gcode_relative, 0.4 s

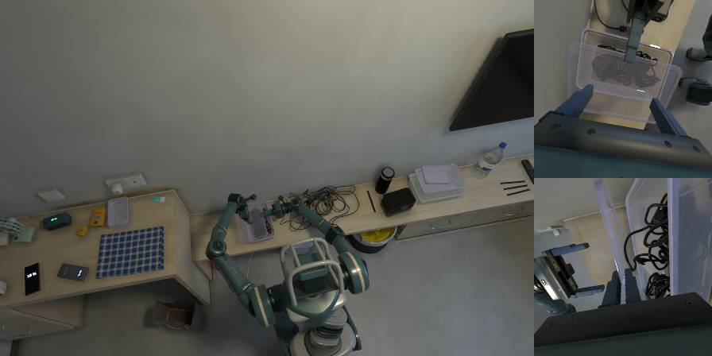R 579 68 120, 8 99 -14, -1 -14 -99, 9. L 585 144 185, -2 -21 -98, -100 7 0, 100. Base. Camera -271 180 1998, 50 -10 -86, -31 -95 -7

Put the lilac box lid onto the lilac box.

T1 G91 G1 X0.2 Y-16.0 Z-12.5 A0.0 B0.0 C0.0 S0.0
